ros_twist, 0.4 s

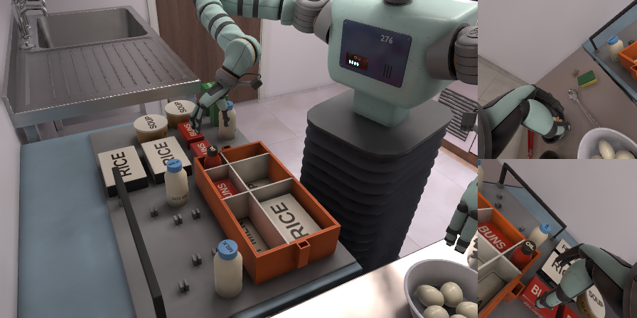R 453 -207 151, 2 4 -100, 97 -25 1, 69, tips 12 -1 105, 18 80 106, 4 80 105. L 459 402 251, 0 0 -100, -100 -9 0, 19, tips 13 -23 105, 18 -55 105, 3 -56 105. Base. Camera 937 476 649, -52 -62 -59, -77 64 0

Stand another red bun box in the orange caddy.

right_twist: {linear: {x: -0.007, y: -0.101, z: -0.111}, angular: {x: -0.08, y: 0.03, z: -0.01}}
right_gripper: {position: 0.070}
right_thumb: {thumb_x: 0.000, thumb_y: 0.000, thumb_z: 0.000}
right_index: {index_x: 0.000, index_y: -0.001, index_z: -0.002}
right_middle: {middle_x: 0.000, middle_y: 0.000, middle_z: 0.000}
left_twist: {linear: {x: 0.000, y: -0.001, z: 0.000}, angular: {x: 0.00, y: 0.00, z: 0.00}}
left_gripper: {position: 0.019}
left_thumb: {thumb_x: 0.000, thumb_y: 0.000, thumb_z: 0.000}
left_index: {index_x: 0.000, index_y: 0.000, index_z: 0.000}
left_middle: {middle_x: 0.000, middle_y: 0.000, middle_z: 0.000}
cmd_vel: {linear: {x: 0.000, y: 0.000}, angular: {z: 0.000}}
